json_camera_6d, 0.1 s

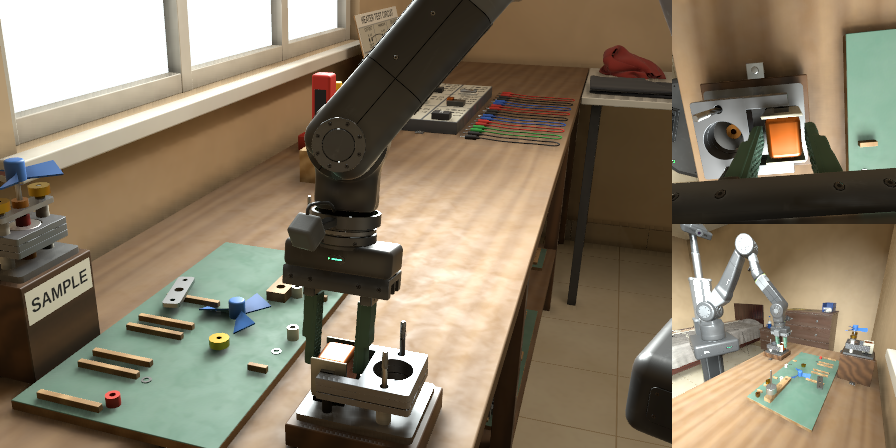R 1 135 754, -6 98 19, -94 -12 33, 41. Base. Camera 466, 0 -94 -35
{"arm": {"position": [0.001, 0.135, 0.754], "rotation": [-0.342, 0.156, -0.927, -0.938, -0.124, 0.325], "gripper": 0.041}, "base": [0.000, 0.000, 0.000]}

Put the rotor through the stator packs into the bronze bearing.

{"arm": {"position": [0.000, 0.099, 0.753], "rotation": [-0.406, 0.148, -0.902, -0.911, -0.145, 0.386], "gripper": 0.041}, "base": [0.000, 0.000, 0.000]}
